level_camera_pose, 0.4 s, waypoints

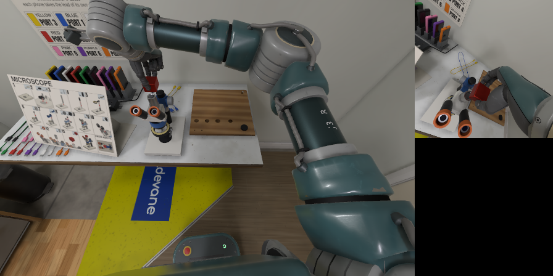R -187 307 446, 1 100 2, 3 -2 100, 36, tips 15 20 124, 24 71 126, 6 71 125, -10 42 56, -22 42 51. Base. Head -6 55. Camera 619, 0 82 58, 100 0 0
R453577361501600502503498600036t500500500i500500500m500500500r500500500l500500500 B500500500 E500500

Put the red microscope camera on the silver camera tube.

R450578361501600502503498600022t502529492i498484496m500487496l501499501
